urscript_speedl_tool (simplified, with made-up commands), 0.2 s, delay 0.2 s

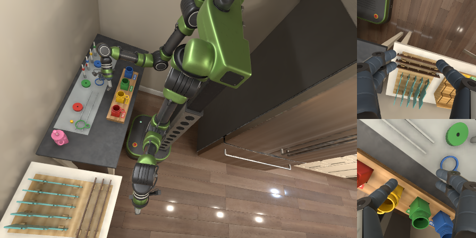R -157 1023 690, -12 99 -5, -56 -3 83, 67, tips 0 -43 145, 12 42 147, -12 42 147. L 98 862 10, 0 100 0, 9 0 -100, 70, tips 0 44 146, 12 -43 147, -12 -43 147. Base. Camera 2012, 30 85 43, 94 -33 0

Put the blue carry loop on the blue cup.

right: speedl(in_tool([-0.041, 0.153, 0.158, 0.10, -0.23, -0.19]), a=5)
right: rq_move(117)
right: set_thumb([0.000, 0.000, 0.000])
right: set_index([0.000, 0.000, 0.000])
right: set_middle([0.000, 0.000, 0.000])
left: speedl(in_tool([-0.003, -0.001, -0.001, 0.00, 0.00, 0.00]), a=5)
left: rq_move(113)
left: set_thumb([0.000, 0.000, 0.000])
left: set_index([0.000, 0.000, 0.000])
left: set_middle([0.000, 0.000, 0.000])
set_base([0.000, 0.000, 0.00])
